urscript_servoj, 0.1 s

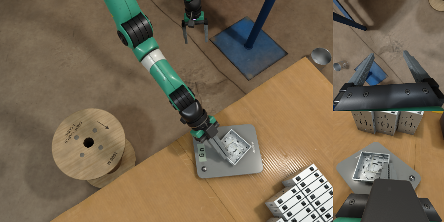R joints 31 29 48 16 -23 -19, 519 -479 798, 74 -32 -59, -39 -92 0, 2. L joints -30 3 57 4 -43 136, 266 33 603, 24 -19 -95, -93 -33 -17, 80. Torso joints 284. Base. Camera 415 -716 1706, -13 32 -94, 93 36 0
servoj([0.5384, 0.4978, 0.8332, 0.2781, -0.4072, -0.3376]) # right
rq_move(250) # right
servoj([-0.5259, 0.0585, 0.9982, 0.0641, -0.7460, 2.3776]) # left
rq_move(0) # left
set_torso([0.284])
set_base([0.000, 0.000, 0.0000])

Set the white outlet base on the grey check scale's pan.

servoj([0.5388, 0.5123, 0.7804, 0.3027, -0.3710, -0.3652]) # right
rq_move(255) # right
servoj([-0.5266, 0.0587, 0.9978, 0.0636, -0.7462, 2.3786]) # left
